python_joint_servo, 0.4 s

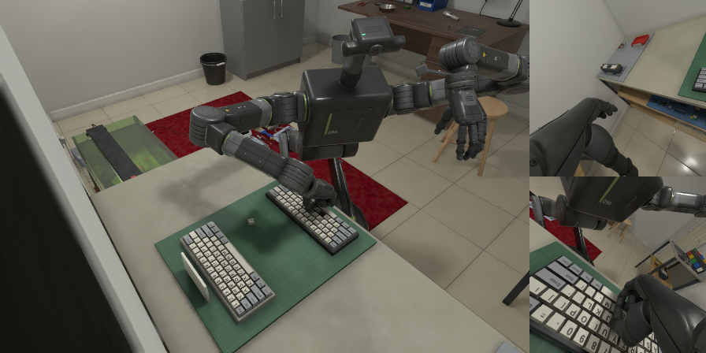R joints 128 54 -111 105 139 -74 -80, 440 -172 29, 0 1 -100, -52 86 1, 0, tips 18 40 106, 20 52 107, 6 43 74, -10 40 66, -21 39 59. L joints 146 47 -83 116 95 -98 69, 458 172 243, 0 0 -100, -100 0 0, 96, tips 15 12 123, 21 -106 124, 4 -106 125, -13 -107 122, -28 -104 102. Torso joints 118. Base. Camera 1112 -401 754, -75 9 -65, 13 99 -2
right.servo_j([2.230, 0.942, -1.932, 1.838, 2.419, -1.297, -1.397])
right.gripper.move(0.000)
right.move_thumb(0.018, 0.040, 0.106)
right.move_index(0.020, 0.052, 0.107)
right.move_middle(0.006, 0.043, 0.074)
right.move_ring(-0.010, 0.040, 0.066)
right.move_little(-0.021, 0.039, 0.059)
left.servo_j([2.541, 0.819, -1.442, 2.029, 1.660, -1.708, 1.213])
left.gripper.move(0.096)
left.move_thumb(0.015, 0.012, 0.123)
left.move_index(0.021, -0.106, 0.124)
left.move_middle(0.004, -0.106, 0.125)
left.move_ring(-0.013, -0.107, 0.122)
left.move_little(-0.028, -0.104, 0.102)
torso.move(0.118)
base.move(0.000, 0.000, 0.000)

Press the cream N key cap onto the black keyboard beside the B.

right.servo_j([2.249, 0.977, -1.916, 1.835, 2.420, -1.335, -1.377])
right.gripper.move(0.016)
right.move_thumb(0.018, 0.026, 0.107)
right.move_index(0.017, 0.069, 0.108)
right.move_middle(0.006, 0.043, 0.073)
left.servo_j([2.546, 0.822, -1.438, 2.031, 1.664, -1.711, 1.213])
